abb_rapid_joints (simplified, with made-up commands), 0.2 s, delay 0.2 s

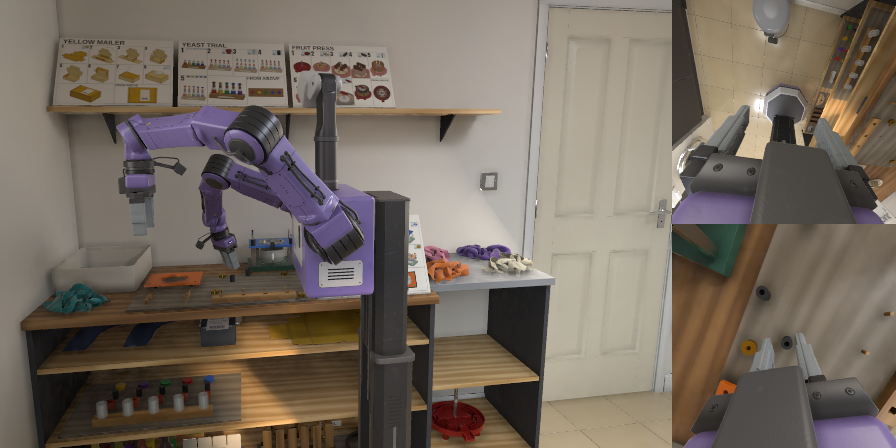R joints 115 3 -57 100 57 -55 88, 318 -605 925, -28 -19 -94, -56 83 0, 33. L joints 145 19 51 84 -5 -104 77, 499 98 1207, 0 0 -100, 0 -100 0, 94. Torso joints 779. Base. Camera 273 1319 1417, -18 -97 -17, -98 18 0
T_ROB_R: MoveAbsJ [115.5,3.2,-57.2,99.8,56.8,-54.6,87.8], v10, fine, tool0;
T_ROB_R: g_MoveTo 32.8;
T_ROB_L: MoveAbsJ [145.4,18.9,50.9,83.8,-5.0,-104.1,76.8], v10, fine, tool0;
T_ROB_L: g_MoveTo 94.0;
Set_torso [778.8];
Set_base [0.0,0.0,0.0];

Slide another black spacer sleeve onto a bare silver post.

T_ROB_R: MoveAbsJ [114.9,2.6,-56.7,100.0,56.8,-54.2,88.3], v20, fine, tool0;
